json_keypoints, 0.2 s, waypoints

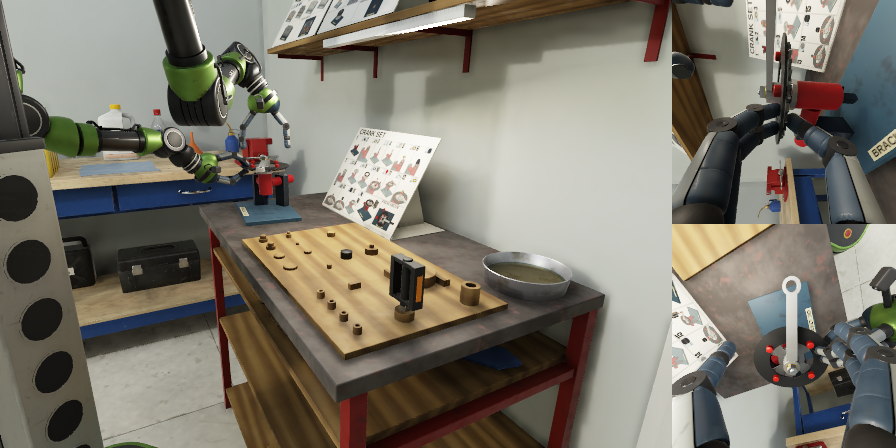R 596 -137 1087, 1 0 -100, -43 90 0, 109, tips 0 -64 146, 12 62 147, -12 62 147. L 623 -44 1005, 80 -60 -9, -7 5 -100, 4, tips 0 10 145, 12 -11 146, -12 -11 146. Base. Camera -504 -705 1223, 91 29 -30, 31 -95 1
{"right": {"points": [594.8, -137.3, 1207.0, 623.3, -195.0, 1086.9, 568.0, -78.6, 1087.0], "thumb": [0.0, -63.8, 145.8], "index": [11.5, 62.4, 147.0], "middle": [-11.5, 62.0, 146.9]}, "left": {"points": [527.0, 27.5, 1015.1, 622.0, -43.3, 993.1, 623.6, -44.5, 1016.6], "thumb": [0.0, 9.6, 145.4], "index": [11.5, -11.1, 145.8], "middle": [-11.5, -11.1, 145.9]}, "base": [0.0, 0.0, 0.000]}

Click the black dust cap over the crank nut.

{"right": {"points": [540.3, -178.0, 1185.1, 563.8, -226.7, 1065.0, 516.8, -128.7, 1065.2], "thumb": [0.0, -52.7, 145.8], "index": [11.5, 51.3, 147.0], "middle": [-11.5, 50.5, 146.9]}, "left": {"points": [527.0, 27.5, 1015.4, 622.3, -43.3, 995.1, 623.7, -44.3, 1015.0], "thumb": [0.0, -1.1, 141.3], "index": [11.5, -3.1, 142.0], "middle": [-11.5, -2.6, 142.0]}, "base": [-0.1, -0.1, 0.000]}
